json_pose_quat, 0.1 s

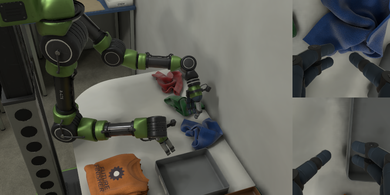R 419 -274 102, 38 0 -93, 16 -99 7, 30, tips 0 -24 146, 12 23 146, -12 23 146. L 614 -126 110, 0 -18 -98, 4 -98 18, 22, tips 0 21 146, 12 -19 147, -12 -19 147. Base. Camera 61 -1103 1152, 23 72 -65, 95 -30 0
{"right": {"position": [0.419, -0.274, 0.102], "rotation": [0.018, 0.978, 0.084, 0.192], "gripper": 0.030, "thumb": [0.000, -0.024, 0.146], "index": [0.012, 0.023, 0.146], "middle": [-0.012, 0.023, 0.146]}, "left": {"position": [0.614, -0.126, 0.110], "rotation": [0.090, 0.996, 0.021, 0.000], "gripper": 0.022, "thumb": [0.000, 0.021, 0.146], "index": [0.012, -0.019, 0.147], "middle": [-0.012, -0.019, 0.147]}, "base": [0.000, 0.000, 0.000]}

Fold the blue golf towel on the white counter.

{"right": {"gripper": 0.031, "thumb": [0.000, -0.025, 0.146], "index": [0.012, 0.024, 0.147]}, "left": {"position": [0.617, -0.132, 0.113], "rotation": [0.107, 0.994, 0.016, 0.001], "gripper": 0.025, "thumb": [0.000, 0.022, 0.146], "index": [0.012, -0.020, 0.147], "middle": [-0.012, -0.020, 0.147]}}
